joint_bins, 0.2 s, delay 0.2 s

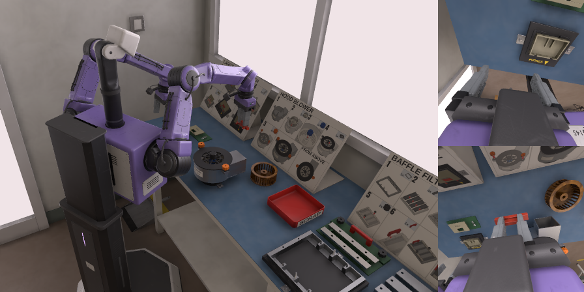R joints 152 -16 -17 85 47 -85 32, 546 -257 180, 1 -1 -100, -40 -91 0, 27. L joints 152 4 22 98 8 -81 26, 464 149 114, -17 8 -98, -39 -92 0, 94. Torso joints 614. Base. Camera -724 -915 983, 71 44 -55, 54 -84 4

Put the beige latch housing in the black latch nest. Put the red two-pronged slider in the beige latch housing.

135 133 159 136 107 140 154 46 139 146 112 133 114 134 113 254 128 128 128 128
